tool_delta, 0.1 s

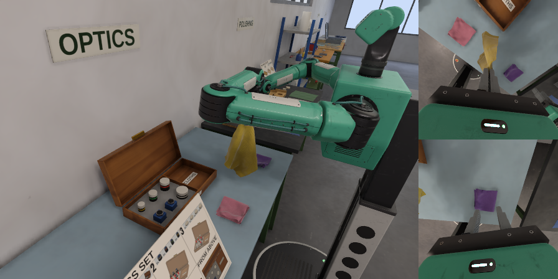R 304 582 1305, -1 100 0, 20 0 98, 38. L 196 468 1028, 1 100 0, -6 0 100, 2. Base. Camera 829, 3 48 88, 100 -6 0

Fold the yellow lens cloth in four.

R491514520500500498500 L464515507500500506499 B500500500
